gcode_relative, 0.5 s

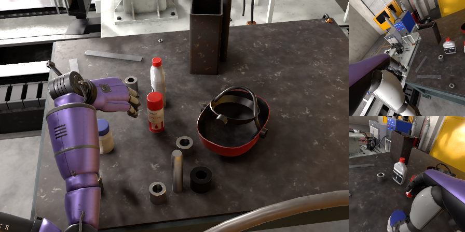R 764 -380 196, 12 33 -93, 94 -35 0, 127, tips 26 5 218, 37 159 219, 7 159 219, -22 160 213, -48 163 189. L 656 121 563, 0 0 -100, -100 0 0, 168, tips 26 19 216, 37 -182 218, 7 -183 219, -22 -184 213, -49 -181 180. Camera 4 -1315 1292, 56 45 -69, 61 -79 -2

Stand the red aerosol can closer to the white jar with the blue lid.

T1 G91 G1 X89.4 Y-38.8 Z45.5 A-9.3 B3.3 C-0.3 S128.0
T2 G91 G1 X0.0 Y-0.1 Z0.0
